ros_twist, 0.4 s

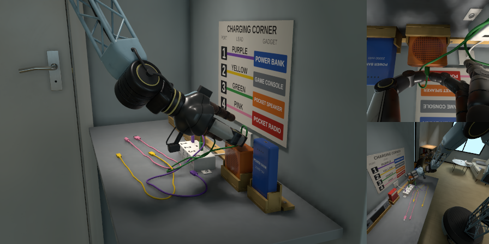R 803 373 119, 78 35 -52, -40 92 3, 5, tips 0 -17 159, 30 94 176, 0 11 161, -30 94 177. Camera 773 -483 393, -11 96 -27, 99 11 -2

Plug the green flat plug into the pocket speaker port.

twist: {linear: {x: 0.002, y: 0.002, z: -0.008}, angular: {x: 0.00, y: 0.00, z: 0.00}}
gripper: {position: 0.000}
thumb: {thumb_x: 0.000, thumb_y: 0.000, thumb_z: 0.000}
index: {index_x: 0.000, index_y: 0.000, index_z: 0.000}
middle: {middle_x: 0.000, middle_y: 0.000, middle_z: 0.000}
ring: {ring_x: 0.000, ring_y: 0.000, ring_z: 0.000}
